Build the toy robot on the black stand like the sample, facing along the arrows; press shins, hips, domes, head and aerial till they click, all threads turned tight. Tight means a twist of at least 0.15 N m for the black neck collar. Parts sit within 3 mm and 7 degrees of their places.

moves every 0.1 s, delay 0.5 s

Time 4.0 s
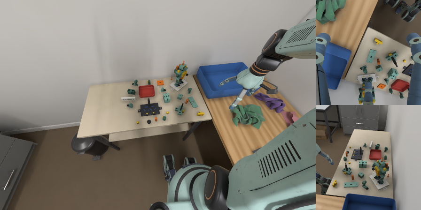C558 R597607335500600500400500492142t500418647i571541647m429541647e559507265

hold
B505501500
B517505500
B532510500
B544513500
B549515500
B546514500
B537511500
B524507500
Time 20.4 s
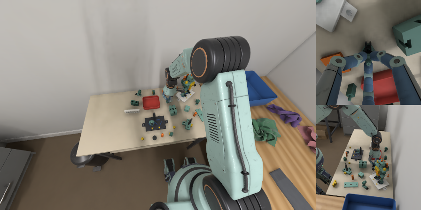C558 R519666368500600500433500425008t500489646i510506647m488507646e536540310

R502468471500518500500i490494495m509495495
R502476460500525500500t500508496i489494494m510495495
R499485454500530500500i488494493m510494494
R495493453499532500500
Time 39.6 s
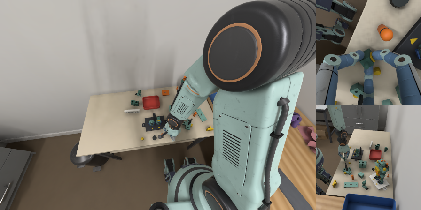C558 R521668302500600500486500599020t500482646i515508645m485509646e534520288

R484467509500470500500
R480463511500464499500
R479463511500462499500t500507497i493497497m507493496
R479465511500461500500i492496496m508493495
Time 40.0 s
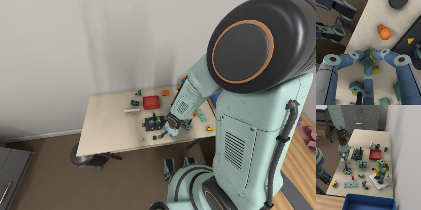C558 R520664302500600500479500598020t500482646i515508646m485509646e535517284

R480469512500461500500t500508496
R480478512500460499500m509493495
R480489512500461499500
R479498512500461499500
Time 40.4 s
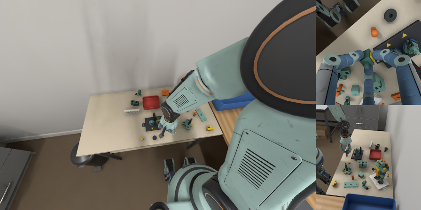C558 R511646307501600501429500570020t500482646i515508646m484509646e539510272

R480504512500461499500
R479509512500461499500
R479513512500462499500
R481518511500464499500
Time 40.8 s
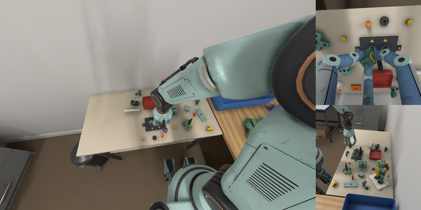C558 R502638312501600501402501518020t500482646i514508645m484509646e540509268

R484523510500467500500
R490523507501479500500
R495519503501491500500
R498511500
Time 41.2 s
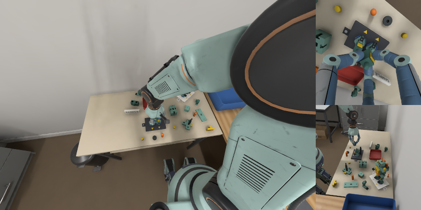C558 R494642317502600502406502467020t500482646i514508645m484509646e533513275

R500504500
hold
hold
R501500500500499501500
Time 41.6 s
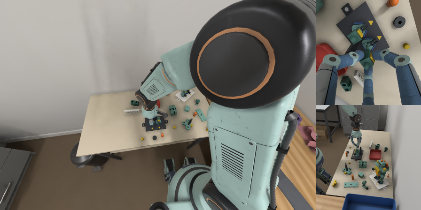C558 R489651320502600502422503438020t500482646i514508645m484509646e526519282

R501501500499498501500i494496497m509492495
R501503500499499501500
R500504500
R500504500
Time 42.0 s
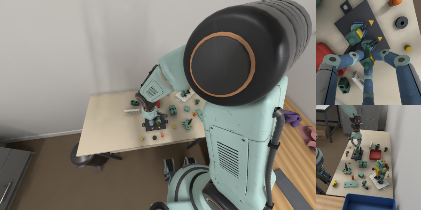C558 R489652320502600503422503438020t500482646i514508645m484509646e525519282

R499504500
R500504500
R500503500
R500502500
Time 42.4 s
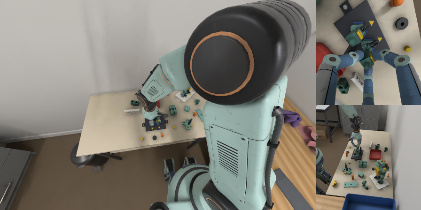C558 R489653319500600502423501436020t500482646i515508645m484509646e525519283

hold
hold
R500503500t500510495i491494495m512490493
R500506500t500518491i482488489m521485486
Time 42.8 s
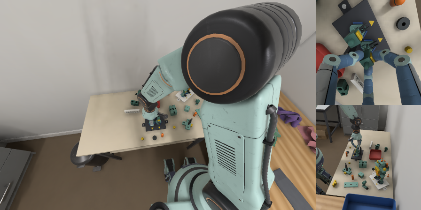C558 R489655320500600502423501436020t500482646i515508645m484509646e525520284

R500506500t500524487i475485482m528482479
R500507500
R500508500m527481479
R500509500t499523487i477486484
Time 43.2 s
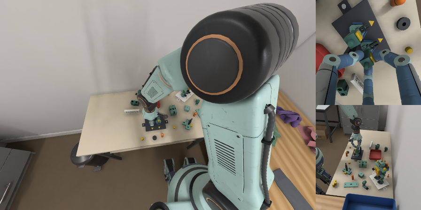C558 R489656320500600502423501436019t500482645i514508645m484509646e524521284

R500510500t500522488i475486482m528484480
R500509500
R500506500
R500503500
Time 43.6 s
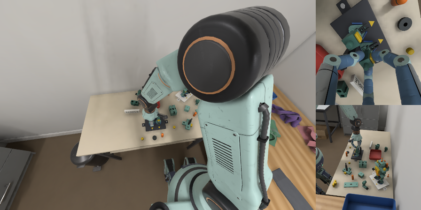C558 R489657320500600502423501436017t500483645i513507644m485508645e523521286

R500501500
R500499500
R500499500
Rt500520489i477487484m526485482
Rt500515492i482490489m520488487
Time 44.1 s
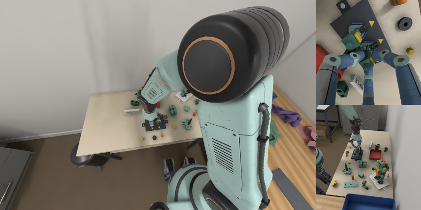C558 R489657320500600502423502436017t500483645i513507644m485509645e524521285

hold
Rt500512494i486492492m516491491
Rt500504499i495497498m506497498
Rt500499500i501500500m499500500
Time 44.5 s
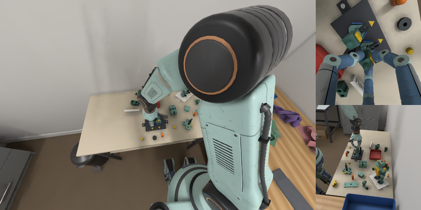C558 R489656320500600502423501436018t500483645i513507645m485509645e524521285

Rt500497500i502501500m498501500
Rt500496499i503502499m497501499
hold
Rt500499500m499501500
hold
Rt500499501i503502502m498501501
Rt500498501i503502502
Rt500497501i503502502m498501501
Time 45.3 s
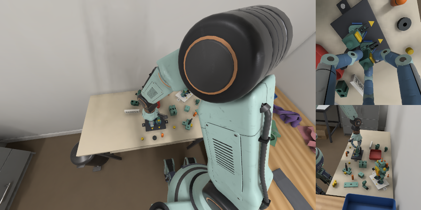C558 R489656320500600502423501436025t500478645i516509644m482511645e524521285

Ri502501501m498501501
hold
R500498500i501501500
R500490500i501501500
R501480500
R505467499500502500500
R511458499500505500500
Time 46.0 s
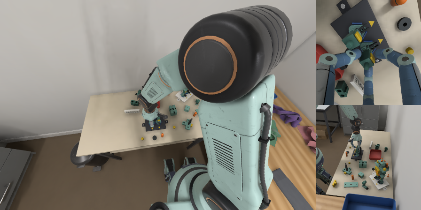C558 R489657320500600502423501436032t500476646i520512646m479512647e524521285

R524459499499510500500
R537465499499516500500
R545474499499520500500
R549481499499522500500
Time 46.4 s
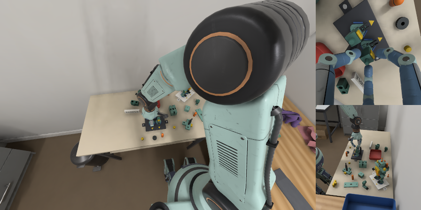C558 R489650320500600502423501437034t500475646i521512646m479513647e528516280

R552488499499523500500
R554494500500524499500
R554499500500525499500
R554504499499525499500
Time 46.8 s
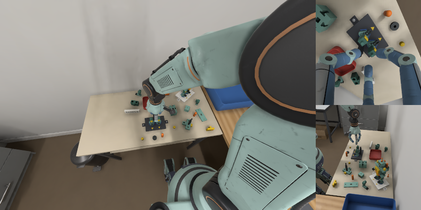C558 R504632319500600501410500456034t500475646i521513646m479513647e541508268

R553513499499523499500
R549522500499521499500
R540534500500518499500
R527543500500513499500
